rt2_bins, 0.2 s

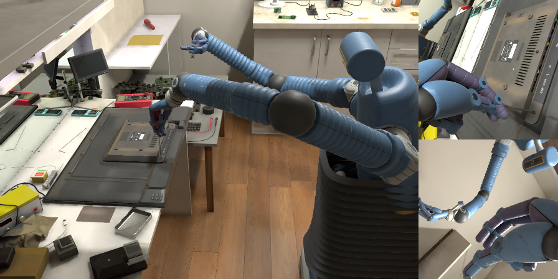R 848 -432 301, 52 84 14, -85 53 0, 34, tips 15 17 144, 24 66 142, 7 66 142, -8 32 70. L 867 110 167, 10 13 -99, -88 48 -3, 0, tips 16 -48 143, 23 -38 141, 6 -45 142, -9 -36 58. Camera 533 1428 952, 10 -85 -52, -99 -10 -3

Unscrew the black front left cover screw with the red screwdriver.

0 128 128 128 128 128 128 179 128 128 128 128 128 128 128 128 128 128 128 128 127 125 129 129 129 168 255 128 128 128 128 128 128 128 128 128 128 128 128
